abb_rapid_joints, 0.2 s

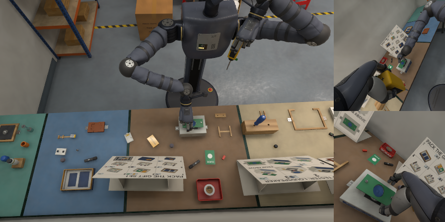R joints 96 41 -114 120 44 -67 95, 515 -126 900, 2 3 -100, 100 0 2, 72, tips 15 3 125, 24 90 125, 6 90 125, -10 41 66, -22 38 59. L joints 119 42 -51 129 113 -100 68, 285 92 1258, -2 -4 -100, -85 52 -1, 36, tips 14 -20 124, 24 -70 125, 7 -71 125, -10 -43 56, -22 -42 51. Torso joints 676. Base. Camera 934 -242 1961, -43 -1 -91, 4 100 -3
T_ROB_R: MoveAbsJ [96.5,41.1,-113.9,119.6,43.7,-66.7,94.6], vmax, fine, tool0;
T_ROB_R: g_MoveTo 72.0;
T_ROB_R: Set_thumb [15.3,3.3,124.8];
T_ROB_R: Set_index [23.9,90.2,125.5];
T_ROB_R: Set_middle [6.5,90.5,125.3];
T_ROB_R: Set_ring [-10.1,40.5,65.7];
T_ROB_R: Set_little [-21.6,38.5,59.0];
T_ROB_L: MoveAbsJ [119.3,41.5,-50.7,128.8,112.8,-99.7,67.8], vmax, fine, tool0;
T_ROB_L: g_MoveTo 35.7;
T_ROB_L: Set_thumb [14.0,-19.8,124.0];
T_ROB_L: Set_index [24.0,-70.3,125.4];
T_ROB_L: Set_middle [6.9,-70.7,124.8];
T_ROB_L: Set_ring [-10.2,-43.3,55.8];
T_ROB_L: Set_little [-22.2,-42.2,50.6];
Set_torso [675.7];
Set_base [0.0,0.0,0.0];

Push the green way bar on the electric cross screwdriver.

T_ROB_R: MoveAbsJ [99.9,44.6,-111.9,120.3,50.4,-64.1,90.8], vmax, fine, tool0;
T_ROB_R: g_MoveTo 75.5;
T_ROB_R: Set_thumb [15.3,1.3,124.8];
T_ROB_R: Set_index [23.9,92.2,125.5];
T_ROB_R: Set_middle [6.5,92.4,125.3];
T_ROB_R: Set_ring [-10.1,40.0,65.8];
T_ROB_R: Set_little [-21.4,38.5,59.1];
T_ROB_L: MoveAbsJ [114.9,38.0,-53.7,127.7,106.6,-96.0,63.8], vmax, fine, tool0;
T_ROB_L: g_MoveTo 21.2;
T_ROB_L: Set_thumb [18.2,-55.8,112.0];
T_ROB_L: Set_index [21.8,-53.2,120.4];
T_ROB_L: Set_middle [5.7,-51.8,116.9];
T_ROB_L: Set_ring [-10.4,-43.2,55.4];
T_ROB_L: Set_little [-21.8,-42.2,50.7];
Set_torso [677.0];
